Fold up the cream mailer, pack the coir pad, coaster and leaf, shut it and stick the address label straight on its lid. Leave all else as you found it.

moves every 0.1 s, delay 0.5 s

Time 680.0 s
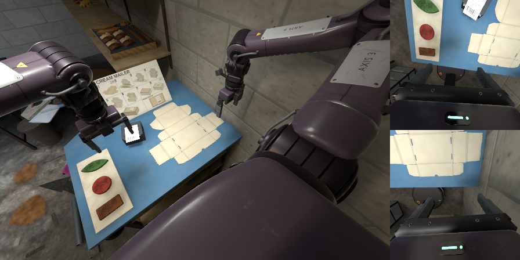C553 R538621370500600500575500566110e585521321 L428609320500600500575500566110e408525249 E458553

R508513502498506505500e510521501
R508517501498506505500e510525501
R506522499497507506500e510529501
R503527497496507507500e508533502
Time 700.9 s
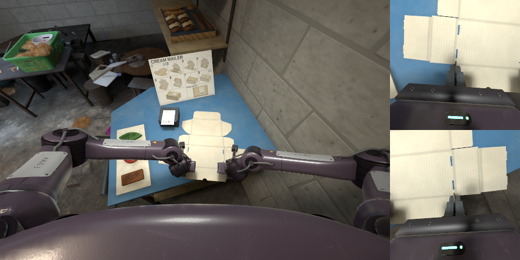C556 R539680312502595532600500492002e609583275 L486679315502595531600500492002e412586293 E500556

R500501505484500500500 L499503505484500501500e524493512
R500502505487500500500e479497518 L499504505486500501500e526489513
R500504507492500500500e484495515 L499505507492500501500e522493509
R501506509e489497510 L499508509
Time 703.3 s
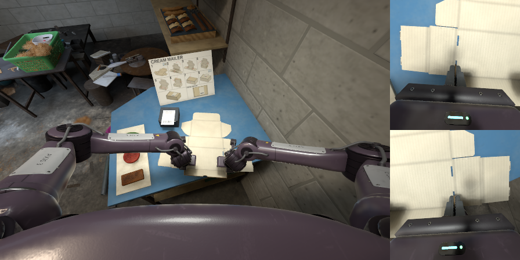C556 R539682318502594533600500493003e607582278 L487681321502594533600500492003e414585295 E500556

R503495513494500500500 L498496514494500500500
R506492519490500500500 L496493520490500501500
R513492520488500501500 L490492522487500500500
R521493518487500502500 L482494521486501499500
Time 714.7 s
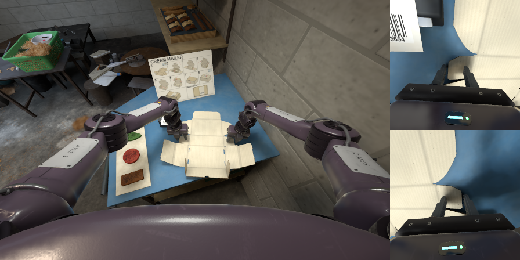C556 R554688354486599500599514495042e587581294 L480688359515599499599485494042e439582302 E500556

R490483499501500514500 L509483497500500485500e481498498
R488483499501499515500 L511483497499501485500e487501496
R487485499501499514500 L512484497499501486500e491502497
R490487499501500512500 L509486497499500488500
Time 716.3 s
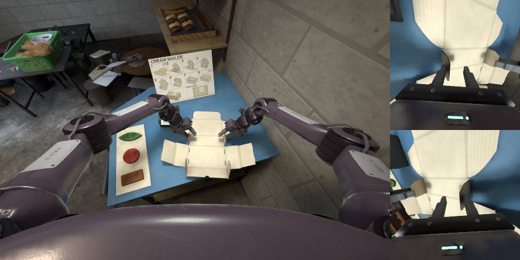C556 R538675355450587502586550495042e595581289 L495675358550586497586450495042e427582300 E500556

R490514499500500494500 L509514498501500505500
R492513499500500494500 L507513498501500506500
R495507499500500496500 L504507498
R498500499500500498500 L501499498500500502500
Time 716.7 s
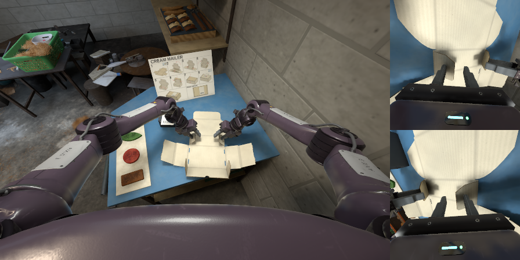C556 R532678356450587502587550495041e590584291 L502678358550587497587450495041e433583301 E500556

R501493498500500495500 L497492498501500505500
R506486498500500491500 L492486498501500509500
R516485497500500486500e501485508 L482485498501500514500
R524488497499500483500 L474487498501500517500
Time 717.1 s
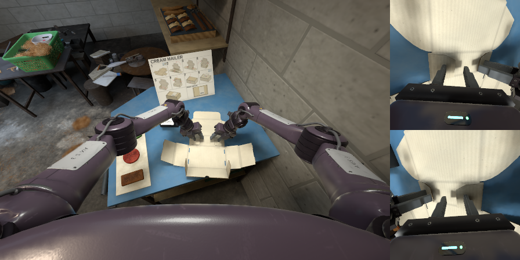C556 R528684356458591502591542495042e582586294 L506684358542591498590458495042e446584301 E500556

R525494497499500483500 L473494498500500517500
R521500495498500485500 L477501497499500515500
R515503495496500488500 L483503496498500512500
R510503495495500490500 L487507491495500511500e551498493
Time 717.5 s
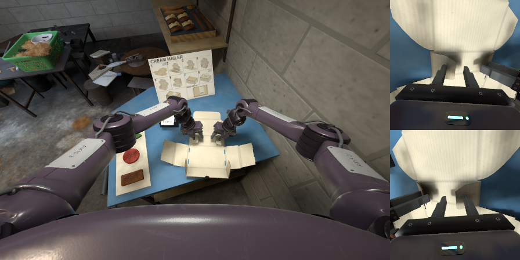C556 R531680356470595502595530495042e584582295 L502680358530595499595470494042e444581302 E500556

R506502495495500492500 L491503493495501509500e565499486
R504500496497500495500 L497494499e545500487
R502499497 L499493499e517501494
hold
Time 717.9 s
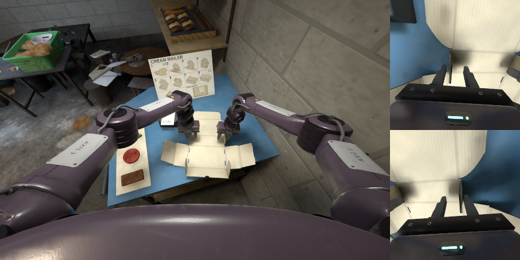C556 R541680354492600498600508494042e581579298 L493680357508600498600492495042e450578303 E500556

hold
hold
hold
hold
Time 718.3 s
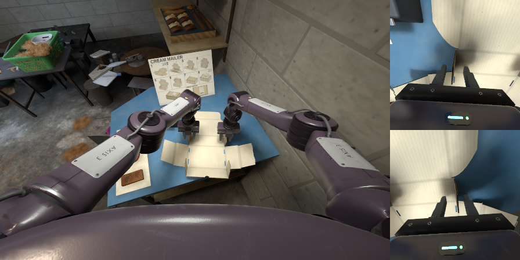C556 R543681354500600493600500494042e575578300 L491681357500600493600500494042e467578299 E500556

hold
R499499497
hold
hold
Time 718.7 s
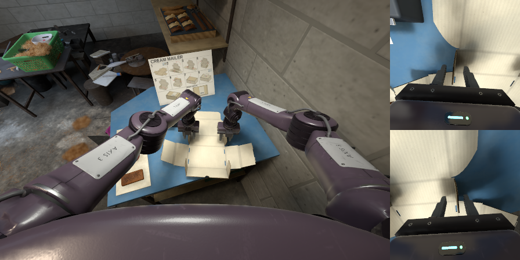C556 R543680354500600493600500494042e575578300 L491681357500600493600500494042e467578299 E500556

hold
L498497495500499500460
L498497495500499500460
L498497495500500500460
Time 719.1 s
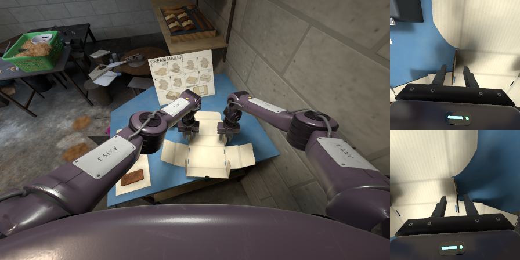C556 R543681353500600493600500494042e575578300 L491681357500600493600500494042e467578299 E500556

hold
L498498496
L498498496501500500468
hold
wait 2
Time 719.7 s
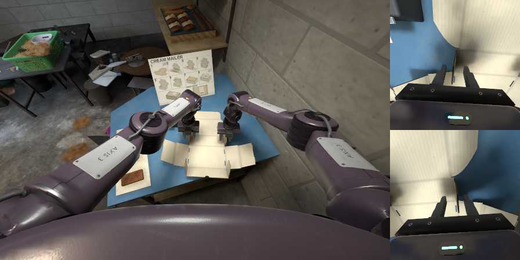C556 R543681353500600493600500494042e575578300 L491681357500600493600500495039e467578299 E500556

hold
hold
hold
hold
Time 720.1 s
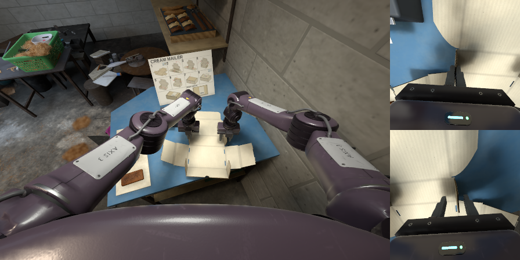C556 R543681353500600493600500494042e575578300 L491681357499600493600500495002e467578299 E500556

R499498498499500500500 L496509483500500500500e475505507
R499497498 L497506484503501500500e451508510
R499498498499500500500 L497499495507501498500e449513506
R499498498 L497497502508500498500e464512500
R500497498499500500500 L498497501508499499500
R501497496498500500500 L500497496512500500500
R501496495498500500500 L499496493517500499500
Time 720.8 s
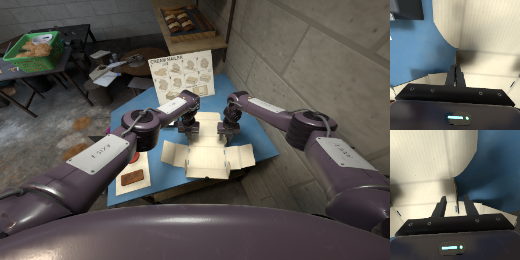C556 R542681354500600493600500494042e574579301 L490681355499600495600501494002e456579303 E500556

R500495495498500500500 L499496492520500498500
R499495495497500500500 L498497492520500498500
R499496496497500500500 L499498492520500499500
R500496496497500500500 L499499492520500499500
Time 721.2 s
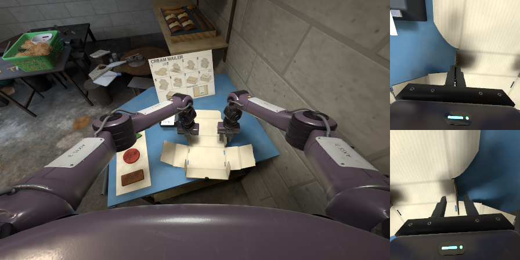C556 R543680352500600490600500494042e574578300 L491680355500600508600501494002e440582302 E500556

R501496495497500500500 L500500491520500499500
R501496496498500500500 L500501491520500499500
R500497497 L499501493513500500500
R500498497499500500500
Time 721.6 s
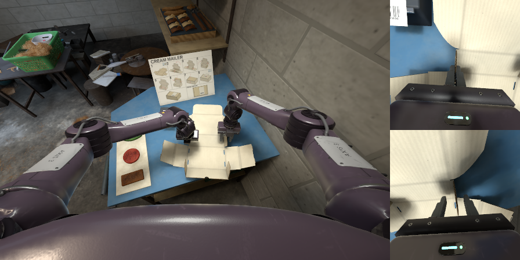C556 R543678352499599486600500494042e573578301 L490678352502593537600500495002e424585298 E500556

L499502499500501500500
hold
hold
R500499498500500500460
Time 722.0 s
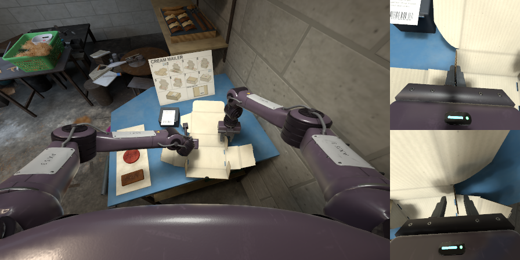C556 R543677351499599483600500494042e572577302 L490678350503581559600500495002e418585296 E500556

R500499498500500500460
R500499498500500500460
R500499499500500500462
hold
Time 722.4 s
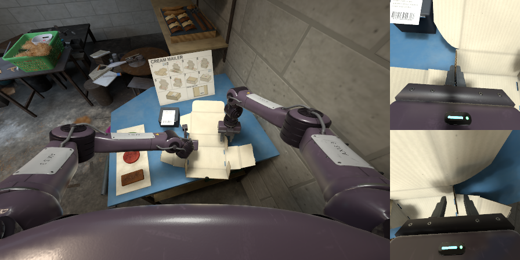C556 R543677350499598483600500494042e571577302 L490678349504580560600500495002e417585295 E500556

R499499498
hold
R500499498
hold
hold
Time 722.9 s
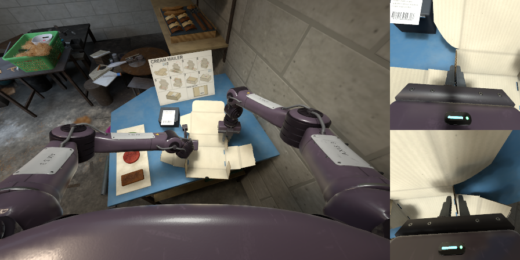C556 R543677351499598482600500495003e571577302 L490677349504580560600500495002e417585295 E500556

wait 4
R501499498
hold
hold
R501499498 L499502499500500501540
L499502499500500501540
L499502499500500500540
L499502499500500500540
L499502499500500501540
L500500500501500501540
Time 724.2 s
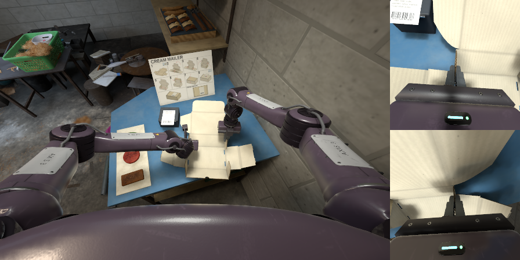C556 R543677350499598482600500495002e571577302 L490677349504580560600499494002e417585295 E500556

L500499500501500500540
L500499499500500500539
hold
hold
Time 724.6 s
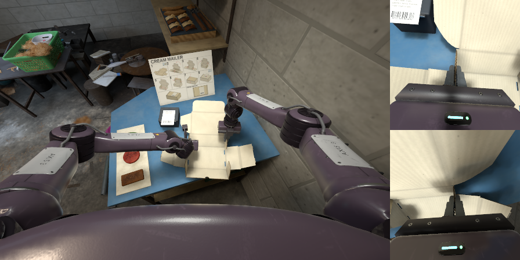C556 R544677350499598482600500494002e571577302 L490678349503580560600500495019e417585295 E500556

hold
hold
hold
hold
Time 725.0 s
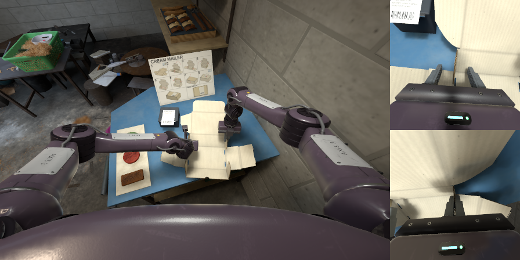C556 R543677350499598482600500494002e571577302 L490678349503580560600500495076e417585295 E500556

R500500498503499500500 L500493493499500500500
R500500496506499500500 L499477479496500500500e489499496
R500499495510500499500 L498466468491501501500e485501493
R500499493514500499500 L499465465487504502500e492505492
R500500491516500500500 L498471466485508504500e500505497
R501500491518500500500 L497480469485516508500e505499504
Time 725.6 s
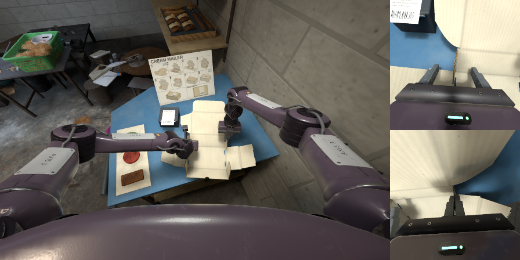C556 R543677350499598483600500495002e572577302 L490677348503581559600500495079e416585295 E500556

R500501491519500499500 L498488474487524511500e507493508
R500502491518500499500 L499496479491532512500e505490508
R499503490518500499500 L499502482495538513500e502490507
R499504490518500499500 L498504482496541513500e502491506
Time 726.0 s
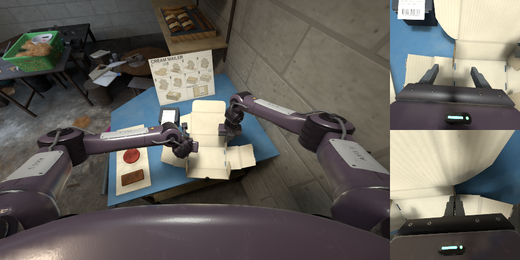C556 R543676348500600501600500495002e588578296 L490663334504589544599501488079e412586292 E500556

R499505490518500499500 L499504483497542512500e502491506
R499506490517500499500 L498504484497542512500e503491507
R500507490517499499500 L498504485497541512500e506492507
R500508490516499499500 L499504485498541512500e508492507
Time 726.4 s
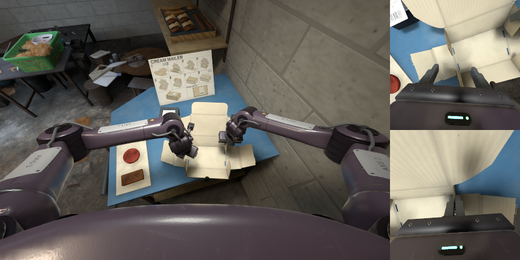C556 R543676345502595530600500495002e600578287 L489661325504595530581514444079e413583295 E500556

R501508491513500499500 L498504487498535510500e508488509
R501506494506500499500 L498502492499519506500e506490507
hold
L500500499500500500500
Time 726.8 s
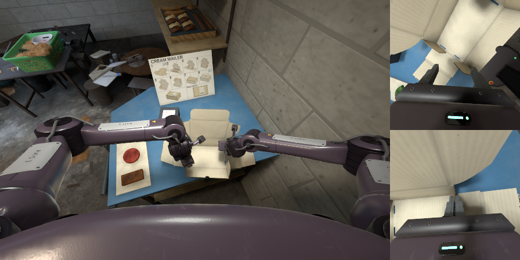C556 R542677343503585553600500494002e605579282 L488662319504597524536521409079e413579297 E500556

L500500500
hold
L499504499
L499516499
